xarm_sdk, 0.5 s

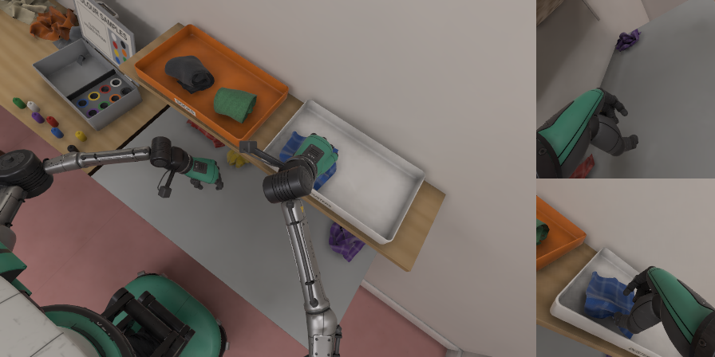R 667 -126 388, 28 0 -96, 96 0 28, 21, tips 15 22 124, 15 72 126, 7 43 74, -10 40 66, -21 39 60. L 545 95 105, 2 -3 -100, -57 82 -3, 25, tips 15 -19 124, 15 -74 125, 7 -44 75, -10 -40 66, -22 -39 59. Base. Camera 322 -179 978, 38 15 -91, 58 -81 11
right.set_servo_cartesian([667.1, -126.3, 388.5, 164.0, 0.1, 89.7])
right.set_gripper_position(183)
right.move_thumb(15.0, 22.0, 124.1)
right.move_index(14.6, 72.0, 125.5)
right.move_middle(6.7, 43.3, 74.1)
right.move_ring(-9.8, 39.8, 66.1)
right.move_little(-21.5, 39.2, 59.7)
left.set_servo_cartesian([545.0, 95.0, 105.0, -178.2, -0.2, -145.0])
left.set_gripper_position(217)
left.move_thumb(15.3, -19.4, 124.2)
left.move_index(15.2, -74.1, 125.0)
left.move_middle(6.6, -43.8, 74.6)
left.move_ring(-9.5, -39.8, 65.8)
left.move_little(-21.6, -39.4, 59.5)
base.move(0.0, 0.0, 0.0)

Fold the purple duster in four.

right.set_servo_cartesian([647.7, -126.6, 402.6, 171.1, 0.1, 89.8])
right.set_gripper_position(181)
right.move_thumb(14.9, 22.1, 124.1)
right.move_index(14.5, 71.4, 125.5)
right.move_middle(6.6, 42.8, 73.7)
right.move_ring(-9.9, 39.9, 65.5)
right.move_little(-21.3, 39.3, 59.8)
left.set_servo_cartesian([544.9, 95.0, 105.1, -178.2, -0.2, -145.0])
left.set_gripper_position(219)
left.move_thumb(15.4, -19.2, 124.2)
left.move_index(15.2, -74.2, 124.9)
left.move_middle(6.6, -43.8, 74.7)
left.move_little(-21.5, -39.4, 59.6)
base.move(0.0, -0.1, 0.0)
